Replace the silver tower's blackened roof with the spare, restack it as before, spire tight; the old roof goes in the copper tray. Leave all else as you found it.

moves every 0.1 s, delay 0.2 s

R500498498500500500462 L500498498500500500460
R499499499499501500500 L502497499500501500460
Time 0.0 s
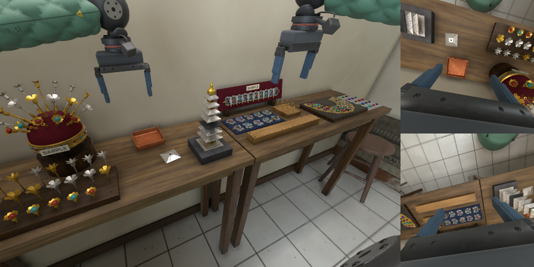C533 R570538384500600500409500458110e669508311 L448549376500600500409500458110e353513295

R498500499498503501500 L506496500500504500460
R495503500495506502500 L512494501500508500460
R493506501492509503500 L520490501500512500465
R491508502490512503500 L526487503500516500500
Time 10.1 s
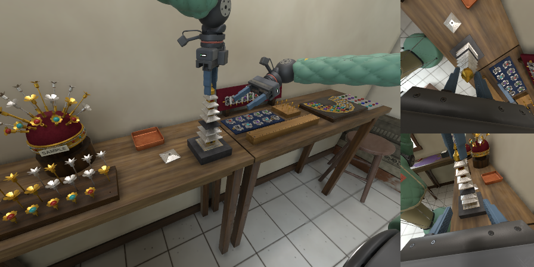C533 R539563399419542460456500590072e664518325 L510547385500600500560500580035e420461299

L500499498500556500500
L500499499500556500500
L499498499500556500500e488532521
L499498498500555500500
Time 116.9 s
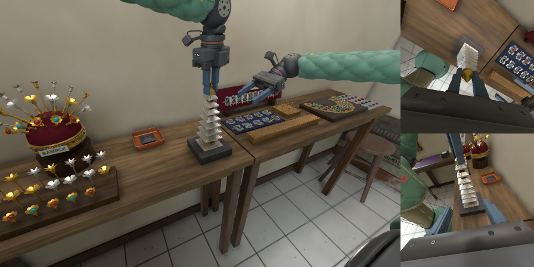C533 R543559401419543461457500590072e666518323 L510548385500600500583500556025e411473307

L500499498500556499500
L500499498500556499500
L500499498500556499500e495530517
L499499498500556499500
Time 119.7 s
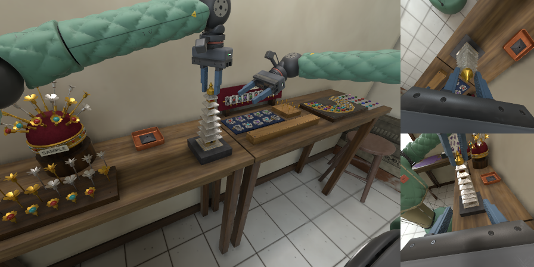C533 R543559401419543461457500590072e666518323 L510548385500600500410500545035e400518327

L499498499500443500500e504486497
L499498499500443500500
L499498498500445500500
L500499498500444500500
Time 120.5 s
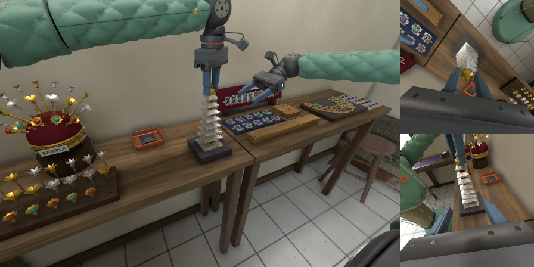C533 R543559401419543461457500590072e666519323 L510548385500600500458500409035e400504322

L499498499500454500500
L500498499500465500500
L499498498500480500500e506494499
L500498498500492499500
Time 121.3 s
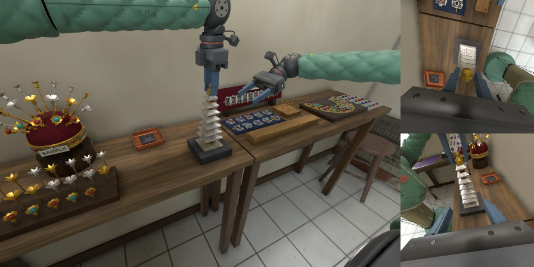C533 R543559401419543461457500590072e666519324 L510548385501600500538499408035e401496319

L500498498
hold
hold
L500498499500523500500
L500498499500546500500
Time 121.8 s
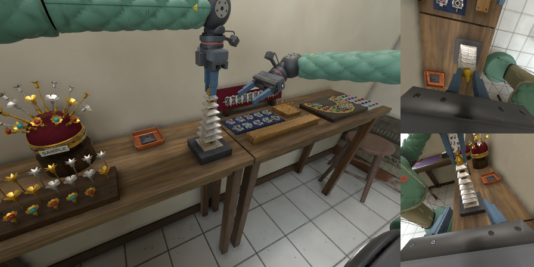C533 R543559401419543461457500590072e666519323 L510548385500600500539500408025e401496319

L500498498500558500500
L500498498500558500500
L500498498500553499500e503522510
L500498498500544499500
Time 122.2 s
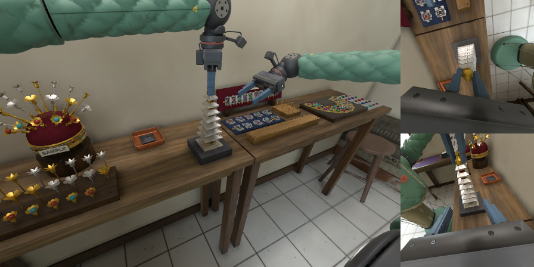C533 R543559401419543461457500590072e666518323 L510548385500600500489500401025e400502321

L500498498500537500500
L500498498500531500500
L500498498500522500500
L500498498500513500500
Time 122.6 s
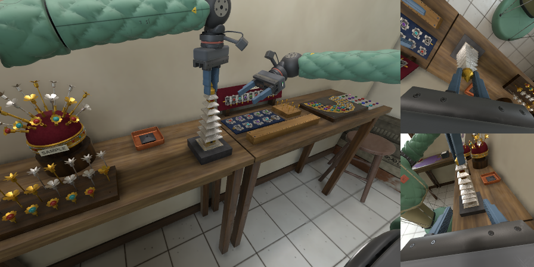C533 R543559400419543461457500590072e666518323 L510548385500600500427500431025e400509324

L500498498500509500500
L499498498500508500500
L499498498500507500500
L499498498500507500500
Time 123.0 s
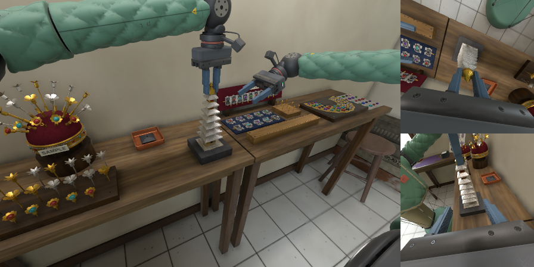C533 R543559400419543461457500590072e666518323 L510548385500600500416500445025e400510324

L500498498500507500500
L500498498500507500500
L500498498500506500500
L500498498500506500500
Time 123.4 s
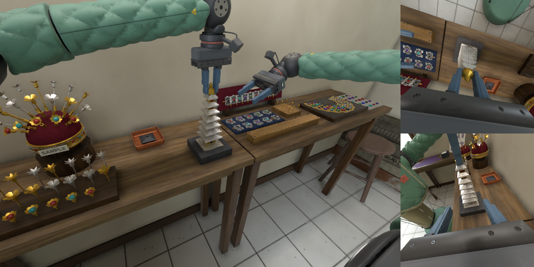C533 R543559400419543461457500590072e666518323 L510548385500600500411500454025e400511325

L500498498500507500500
L499498498500506500500
L499498498500504500500
hold
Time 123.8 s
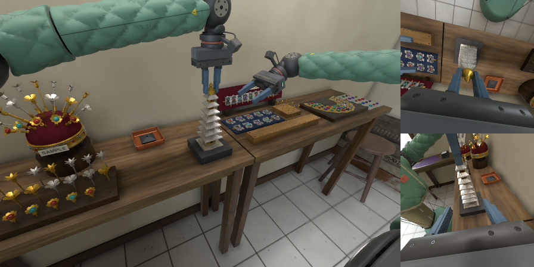C533 R543559400419543461457500590072e666518323 L510548385500600500408500462025e400512325

hold
L500498498500508500500
L500498498500515500500
L500498498500518500500
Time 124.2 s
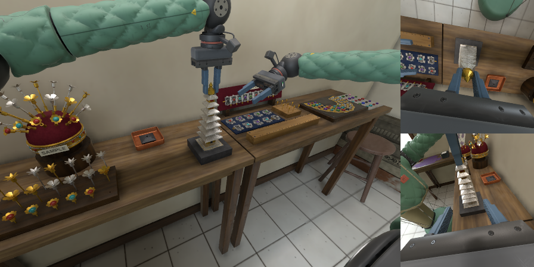C533 R543559400419543461457500590072e666518323 L510548385500600500406500465025e400513325

L500498498500518500500
L500498498500518500500
L499498498500519500500
L499498498500519500500
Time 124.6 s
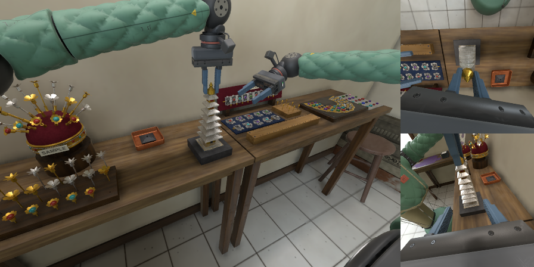C533 R543559400419543461457500590072e666518323 L510548385500600500401500488025e400515326

L499498498500518500500
L499498498500499500500
hold
hold
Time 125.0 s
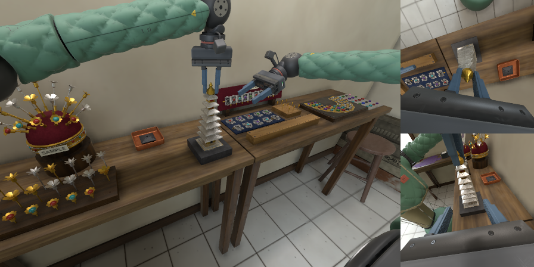C533 R543559400419543461457500590072e666518323 L510548385500600500401500510026e400517326

hold
hold
L499498499500500500525
hold
hold
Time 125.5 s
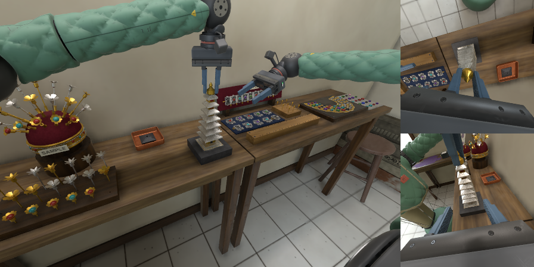C533 R543559401419543461457500590072e666518323 L510548385500600500400500504025e400516326

hold
L500499498
L500495498
L500488498
L499475498e509484498
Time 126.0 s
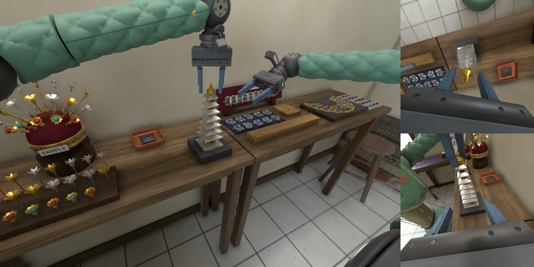C533 R543559401419543461457500590072e666518323 L510548385500600500400500504050e400516326

L499462498500500500530e510465491
L489458491e501465487
L476464482e484480485
L462477474e469494484
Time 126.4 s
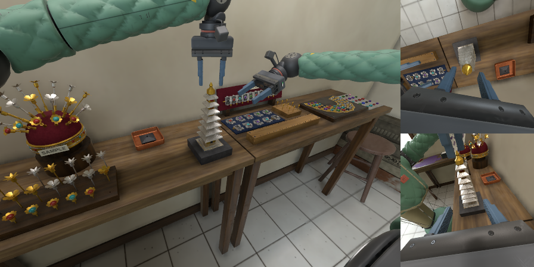C533 R543559400419543461457500590072e666518323 L510537384500600500400500504069e400504322

L456488470e462486476
L456494469e461483472
L460494470e464490475
L471496477500500500500e475502486
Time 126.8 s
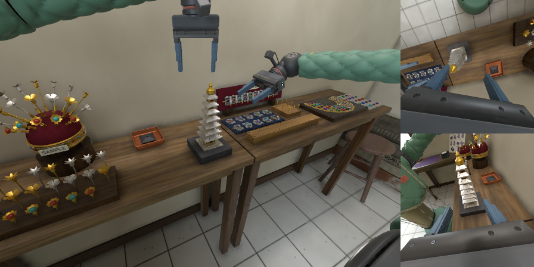C533 R543559401419543461457500590072e666518323 L497529376500600500400500504080e389500315

L480497485e484504492
L490498492
L495498496
hold
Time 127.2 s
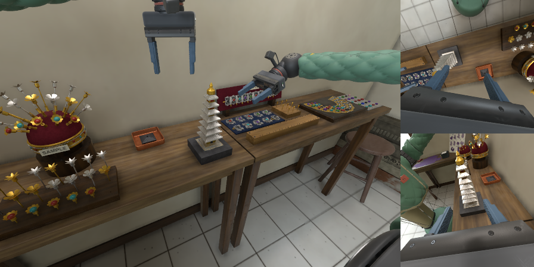C533 R543559401419543461457500590072e666519324 L484528367501600501400501504080e375497305

hold
hold
hold
hold
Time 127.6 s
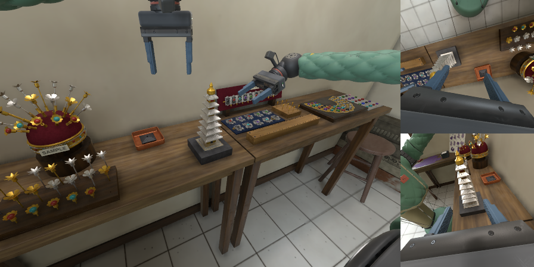C533 R543559401419543461457500590072e666519324 L483528366500600500400500504080e375497305

hold
hold
hold
hold
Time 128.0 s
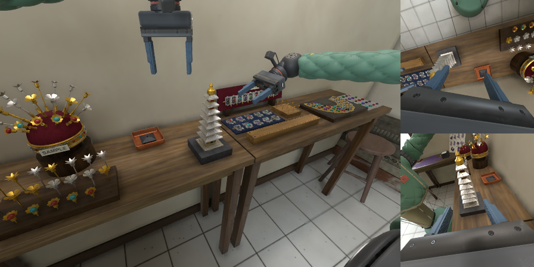C533 R543559401419543461457500590072e666519324 L483528366500600500400500504080e375497305

hold
hold
hold
hold
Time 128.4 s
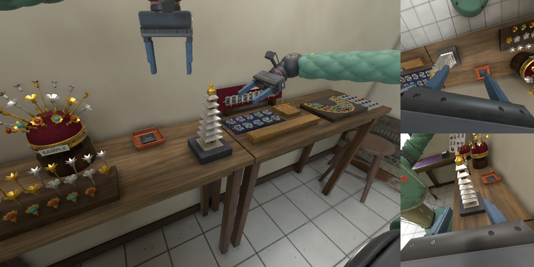C533 R543559401419543461457500590072e666519324 L483528366500600500400500504080e375497305

done
